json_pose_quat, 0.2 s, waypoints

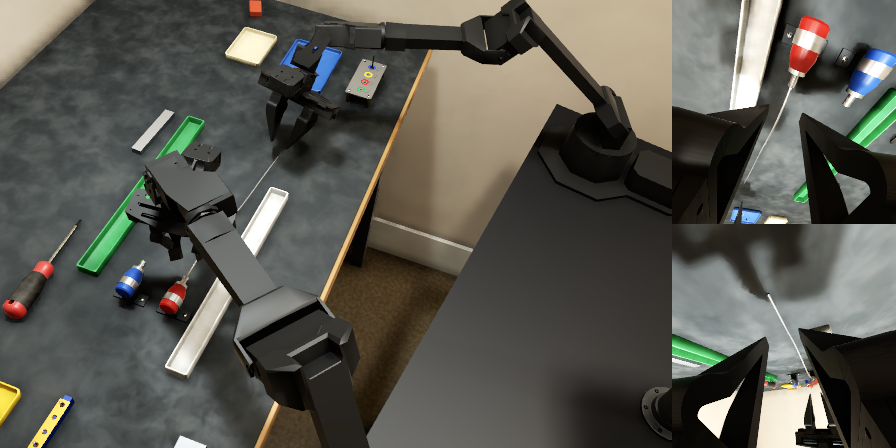R 571 -89 61, 5 55 -84, -100 -2 -7, 30. L 538 217 91, 3 -12 -99, 97 26 0, 30. Camera 110 653 924, 25 -57 -78, -86 -50 9
{"right": {"position": [0.571, -0.089, 0.061], "rotation": [0.224, -0.691, 0.664, 0.179], "gripper": 0.030}, "left": {"position": [0.538, 0.217, 0.091], "rotation": [0.050, 0.607, 0.793, -0.037], "gripper": 0.030}}

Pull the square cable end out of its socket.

{"right": {"position": [0.572, -0.090, 0.053], "rotation": [0.232, -0.715, 0.632, 0.187]}, "left": {"position": [0.539, 0.217, 0.083], "rotation": [0.054, 0.629, 0.775, -0.040]}}
